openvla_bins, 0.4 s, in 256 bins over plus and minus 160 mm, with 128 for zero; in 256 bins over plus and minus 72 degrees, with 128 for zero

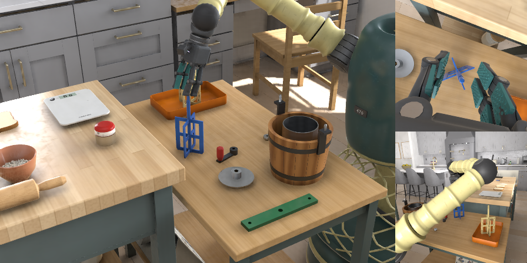R -38 -142 1747, -27 91 32, -53 -42 73, 50. Camera 1010, -2 -86 -50

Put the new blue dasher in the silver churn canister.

124 159 150 128 128 128 113
